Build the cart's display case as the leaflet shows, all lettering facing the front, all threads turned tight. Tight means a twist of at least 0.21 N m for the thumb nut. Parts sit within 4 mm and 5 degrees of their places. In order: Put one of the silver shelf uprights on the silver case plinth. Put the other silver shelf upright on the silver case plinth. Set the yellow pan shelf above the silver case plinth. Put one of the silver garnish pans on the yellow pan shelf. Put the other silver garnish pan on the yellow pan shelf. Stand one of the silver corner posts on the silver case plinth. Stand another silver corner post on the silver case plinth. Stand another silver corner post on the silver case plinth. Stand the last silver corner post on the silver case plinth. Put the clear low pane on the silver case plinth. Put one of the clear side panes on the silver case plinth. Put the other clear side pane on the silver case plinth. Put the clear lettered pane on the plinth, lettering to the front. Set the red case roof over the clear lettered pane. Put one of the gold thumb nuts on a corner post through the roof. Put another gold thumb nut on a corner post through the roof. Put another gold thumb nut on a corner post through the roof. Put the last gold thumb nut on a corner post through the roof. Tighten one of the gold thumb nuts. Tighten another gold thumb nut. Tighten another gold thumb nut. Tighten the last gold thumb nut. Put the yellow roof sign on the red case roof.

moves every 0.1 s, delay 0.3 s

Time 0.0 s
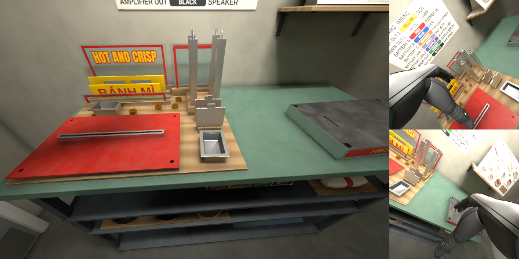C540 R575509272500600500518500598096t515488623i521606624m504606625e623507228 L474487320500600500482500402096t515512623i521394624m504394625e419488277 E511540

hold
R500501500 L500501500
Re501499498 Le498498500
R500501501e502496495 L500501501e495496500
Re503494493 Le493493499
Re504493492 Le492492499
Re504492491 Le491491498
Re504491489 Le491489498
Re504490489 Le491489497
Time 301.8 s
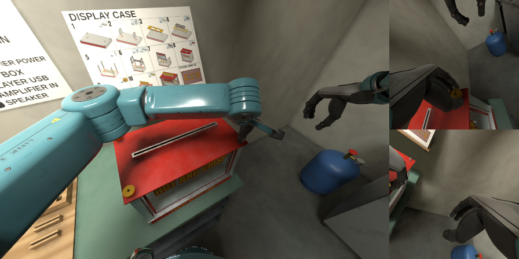C545 R590571328500600500499500600036t515521624i521572625m504572626e634546250 L540589327500600500450500414022t515472624i521435625m504435625e454545302 E500545

Lt500502500i500498500m500498500
Lt500502500i500498500m500498500
Lt500504500i500495500m500495500
hold
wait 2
L500497500
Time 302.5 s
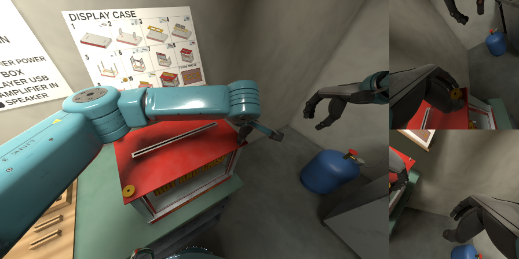C545 R590571328500600500499500600036t515521624i521572625m504572626e634546250 L540590327500600500450500414031t514477624i521430625m504430625e454546302 E500545

L500483500e500485501
L498468500500499500500t501503500i500497500m500497500e499468500
L490462498500495501500e495461499
L479464494499490501500e487461498
L464474490499486502500e477472499
L453482488499484503500e470479499
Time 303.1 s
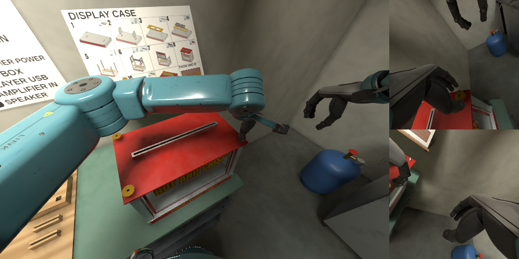C545 R590570328500600500499500600036t515521624i521572625m504572626e634546249 L540583327500600500450500413036t515479624i522428625m504427625e454539302 E500545

L447491487498483503500
L446495487498483503500
L445496488498484503500
L444499487498484503500
L444501489498484503500e462496493
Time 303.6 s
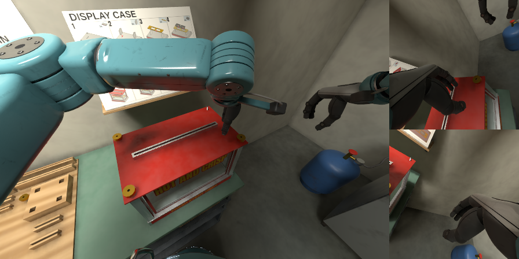C545 R590571328500600500499500600036t515521624i521572625m504572626e634546250 L520570322497600498473497404041t515481624i522425625m504425625e441525301 E500545

L444503491497485503500e461489488
L444504492497485503500e459488485
L444505494496486502500e458495483
L444506497496486502500
L443508499496487502500
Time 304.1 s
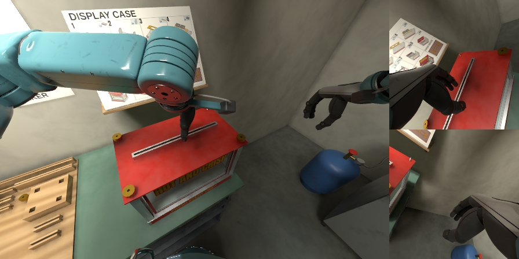C545 R590570328500600500499500600036t515521624i521572625m504572626e634546249 L491570315494600494502494400041t515481624i522425625m504425625e421522297 E500545

L444510501496488501500
L445512503495488501500
L445514503496489501500
L445515503497489500500
L446517503497490500500e466514465
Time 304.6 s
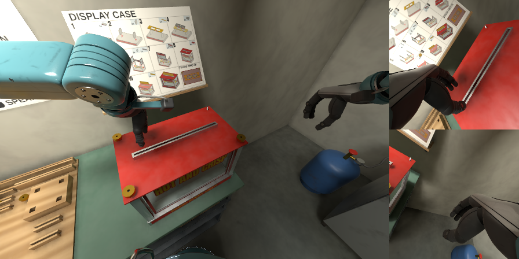C545 R590571328500600500499500600036t515521624i521572625m504572626e634546249 L461573313495599486527488404041t515481624i522425625m504425625e397524286 E500545

L447519502498491500500e469514463
L448521501499491500500e473515463
L448522500500491500500e477514462
L448523499500492500500e481516461
L449525497501492500500
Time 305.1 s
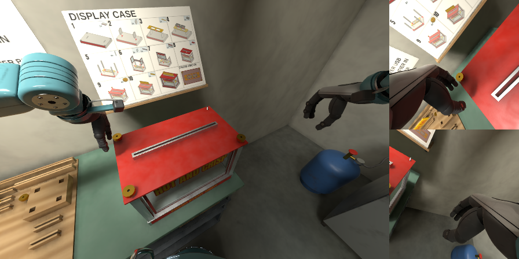C545 R590570328500600500499500600036t515521624i521572625m504572626e634546250 L432582314498598479544482412041t515481624i522425625m504425625e378532268 E500545

L450526497501492500500
L450526497502492500500
L450527497502493501500
L451528496502493501500
L452528496502493501500
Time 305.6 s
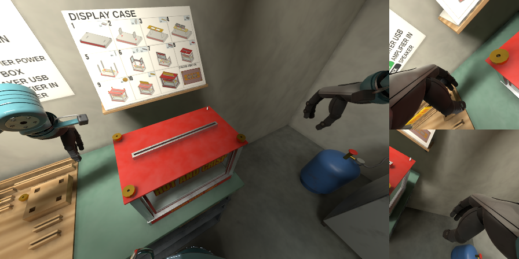C545 R590570328500600500499500600036t515521624i521572625m504572626e634546250 L404595313503598479557481420041t515481624i522425625m504425625e368540247 E500545

L452528496503493501500
L452528495503493501500
L452529494503493501500
L452529494503493501500
L452529495503493501500
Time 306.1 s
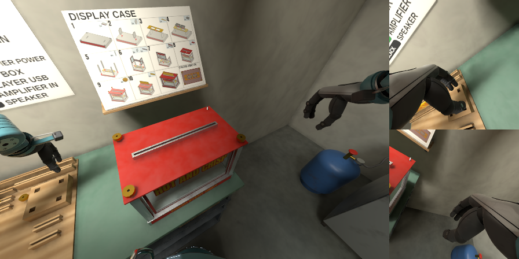C545 R590570328500600500499500600036t515521624i521572625m504572626e634546250 L378610310504598483568485428041t515481624i522425625m504425625e366543233 E500545

L453530494503494501500
L453529493504494502500
L453529492504494502500
L453529491504494502500
L454530490505493502500
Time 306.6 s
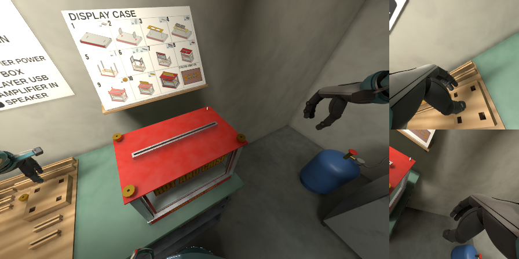C545 R590570328500600500499500600036t515521624i521572625m504572626e634546250 L352626307505599488576489436041t515481624i522425625m504425625e365544230 E500545

L456530490505493503500
L462526491504494503500
L470520493504496502500e504508517
L483511496
L494502500501499501500
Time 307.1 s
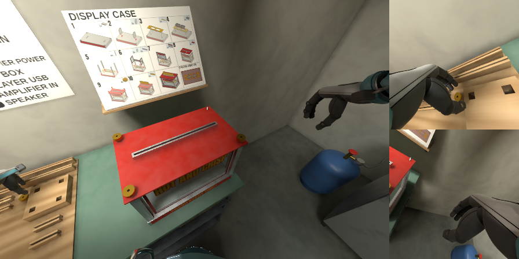C545 R590570328500600500499500600036t515521624i521572625m504572626e634546250 L327642302502600496584496445041t515481624i522425625m504425625e366548236 E500545

hold
hold
hold
L499511500
L499521500500499501500
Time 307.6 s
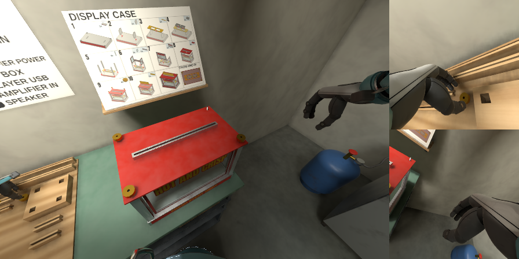C545 R590570328500600500499500600036t515521624i521572625m504572626e634546250 L319647300500600500586500449041t515481624i522425625m504425625e367551241 E500545

L499524500
L499521500
L500513500
hold
hold
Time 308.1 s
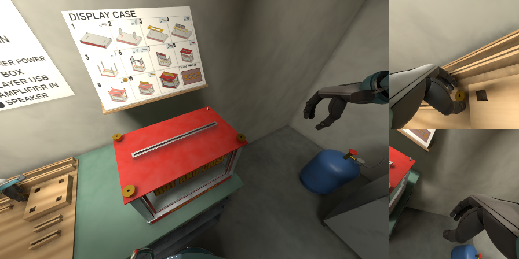C545 R590570328500600500499500600036t515521624i521572625m504572626e634546249 L318654300500600500586500449041t515481624i522425625m504425625e369555245 E500545

Lt500497500i500502500m500503500
Lt500495500i500504500m500505500
Lm500505500
Li500504500m500505500
Lt500497500i500504500m500505500
Li500504500m500505500
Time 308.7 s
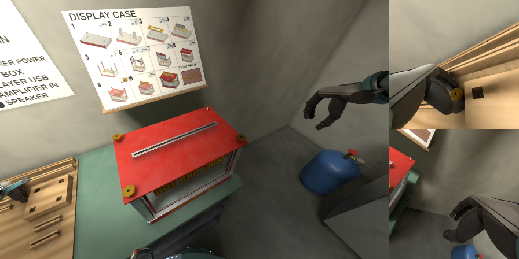C545 R590570328500600500499500600036t515521624i521572625m504572626e634546250 L318657300499600500586500449037t515479624i522427625m504427625e370558247 E500545

Li500504500m500505500
Lt500497500i500504500m500505500
Lt500500501i500504500m500500499
Lt500501500i500504500
Lt500499500i499500500m500502500
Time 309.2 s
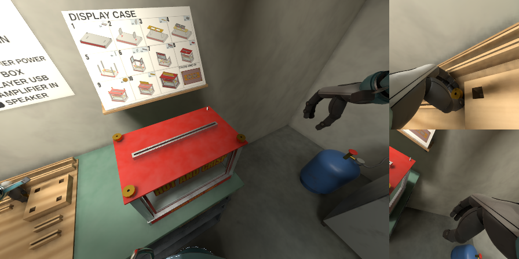C545 R590570328500600500499500600036t515521624i521572625m504572626e634546250 L318657300499600500586500449026t515475624i521433625m504434626e370557247 E500545

Lt500493498i499503499m500504499
Lt501487497i499505498m500506499
Lt501489498m500504499
Lt500489498i500506499
Lm501504499
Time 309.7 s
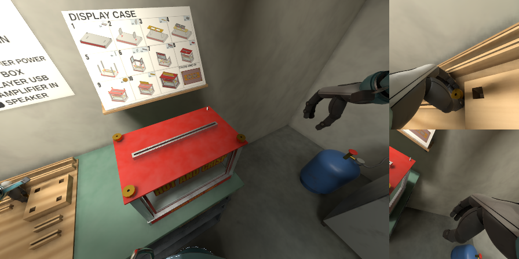C545 R590570328500600500499500600036t515521624i521572625m504572626e634546250 L318657300499600500586500449025t515476624i521436625m504436625e370557247 E500545

Li500506498m501505498
hold
Lt501489497i500506498
L500498500t501488497
L500486500
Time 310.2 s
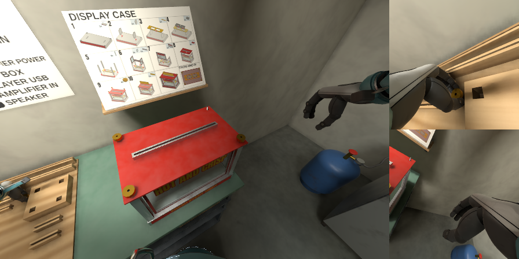C545 R590570328500600500499500600036t515521624i521572625m504572626e634546250 L318657300499600500586500449022t515474624i521436625m504436626e370557247 E500545

L502472501500501500500i499507498
L510464503500503500500t500487497
L520461506499505500500i499508498m500506498
L529460509499506499500t501485496
L536461511499507499500
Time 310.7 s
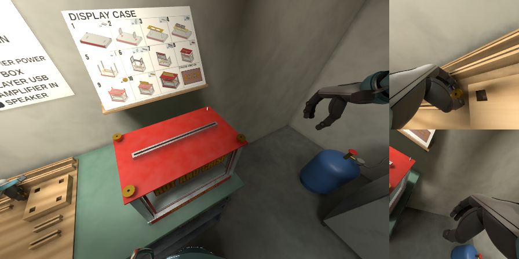C545 R590570328500600500499500600036t515521624i521572625m504572626e634546249 L319652300499600500586501449022t516474624i522436625m504436625e368553243 E500545

L541463512499507499500
L544465513499507499500
L545467514500508499500
L546469514500508499500
L546470513500508500500
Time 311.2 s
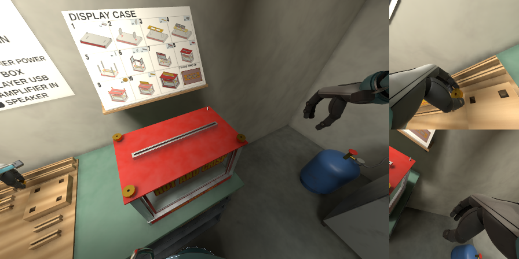C545 R590570328500600500499500600036t515521624i521572625m504572626e634546250 L334631305500600498580499440022t515473624i521436625m504436625e365545229 E500545

L547470512500508500500
L548471512500508499500
L548472512499508499500
L548472512499508499500
L548472512500509499500
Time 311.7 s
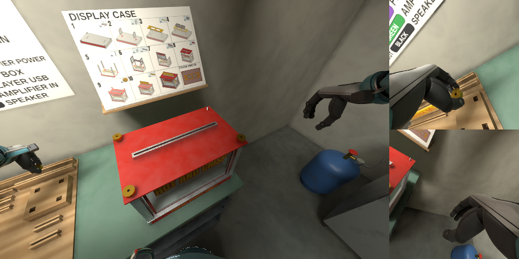C545 R590570328500600500499500600036t515521624i521572625m504572626e634546250 L359614312499600499570500429022t515473624i521436625m504436625e365543226 E500545

L549473511500509500500
L549473511500510500500
Re501500500 L550474512500510499500e504494528
L550476512501510499500
L550476513501510500500
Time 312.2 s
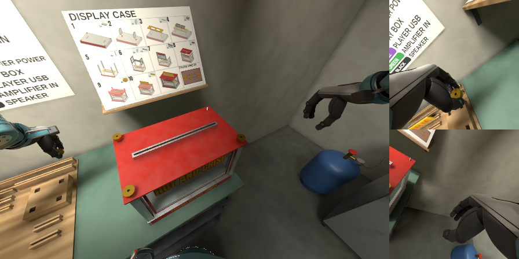C545 R590570328500600500499500600036t515521624i521572625m504572626e634546250 L385598319499600498558499419022t515473624i521436625m504436625e366543234 E500545

L551479514500511500500
L551481517500511500500e515489541
L551483519500512500500e518486541
L551486521500512500500
L551489522500512499500
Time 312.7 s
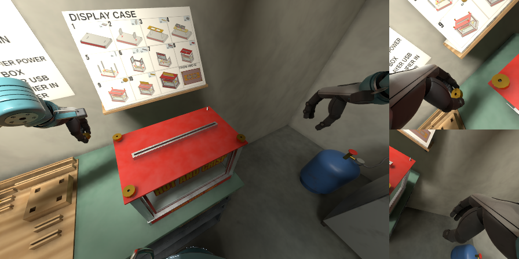C545 R590571328500600500499500600036t515521624i521572625m504572626e634546250 L412586326499600499542500409022t515473624i521436625m504436625e370540252 E500545

L551492523500513499500
L551494524500513500500
L551496525500513500500
L551498526500513499500e535494531
L550499526500513499500
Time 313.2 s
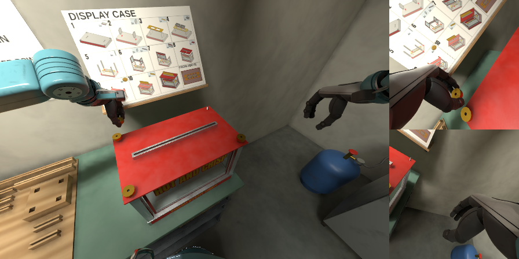C545 R590570328500600500499500600036t515521624i521572625m504572626e634546250 L439578337499600499520499402022t515473624i521436625m504436625e382534274 E500545

L550499525500514500500
L551501525500514500500
L551502525500514499500
L551503525501515499500
L551505524501515499500t500486496m500507497e544503515
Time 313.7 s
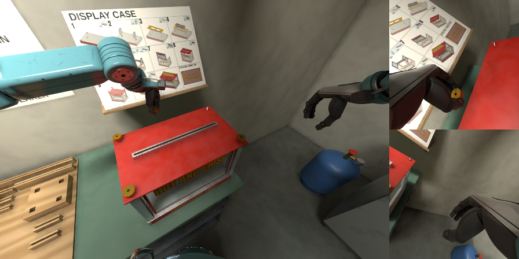C545 R590570328500600500499500600036t515521624i521572625m504572626e634546250 L466577351499600498496498400022t515473624i521436625m504436625e402532291 E500545

L550506523501515499500
L548506522501514500500
L542508518501513499500
L536508515501511499500
L528508511502508499500
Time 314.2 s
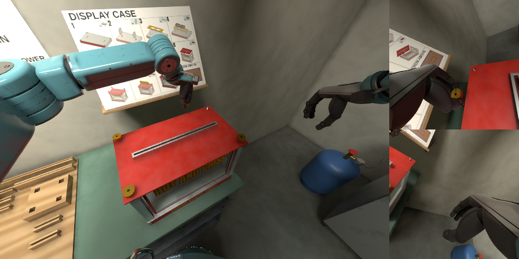C545 R590570328500600500499500600036t515521624i521572625m504572626e634546250 L494579364499600498469498405022t515473624i521436625m503437625e426534301 E500545

L522507508502506500500
L514505505501505500500
L508503503
L503501502501501499500
L501500501
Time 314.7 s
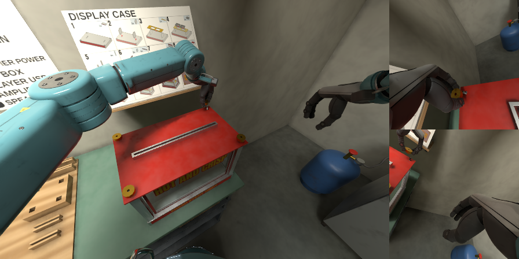C545 R590570328500600500499500600036t515521624i521572625m504572626e634546250 L512583372499600499452499412022t515473624i521436625m503437625e446539303 E500545

hold
hold
hold
L499502500
L499504500
L500504500
